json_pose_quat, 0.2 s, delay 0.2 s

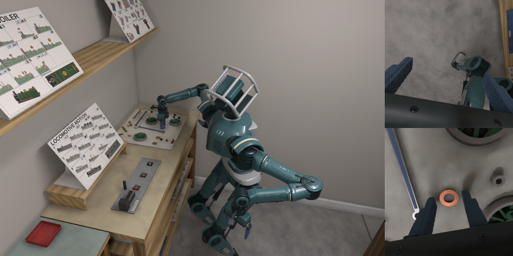R 262 -563 29, 0 0 -100, -57 -82 0, 41. L 189 420 33, 0 0 -100, 42 -91 0, 110. Base. Camera 695 1104 1107, -31 -78 -54, -93 36 2
{"right": {"position": [0.262, -0.563, 0.029], "rotation": [0.000, 0.955, -0.296, -0.002], "gripper": 0.041}, "left": {"position": [0.189, 0.420, 0.033], "rotation": [0.001, 0.976, 0.216, 0.000], "gripper": 0.110}, "base": [0.000, 0.000, 0.000]}

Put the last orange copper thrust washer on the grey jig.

{"right": {"position": [0.261, -0.563, 0.021], "rotation": [0.000, 0.955, -0.296, -0.001]}}
